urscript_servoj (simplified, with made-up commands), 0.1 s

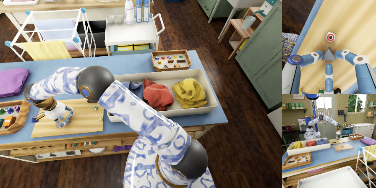R joints -49 58 22 68 -22 57 70, 337 518 39, -1 1 -100, 100 7 -1, 31, tips 0 -24 147, 21 12 146, -20 12 147. Torso joints 526. Base. Camera 10 144 737, 54 -5 -84, -10 -100 0
servoj([-0.8631, 1.0146, 0.3898, 1.1949, -0.3787, 0.9982, 1.2200])
rq_move(199)
set_thumb([0.000, -0.024, 0.147])
set_index([0.021, 0.012, 0.146])
set_middle([-0.020, 0.012, 0.147])
set_torso([0.526])
set_base([0.000, 0.000, 0.0000])

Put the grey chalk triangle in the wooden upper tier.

servoj([-0.8661, 1.0283, 0.3845, 1.1985, -0.3817, 0.9799, 1.2227])
set_index([0.021, 0.012, 0.147])
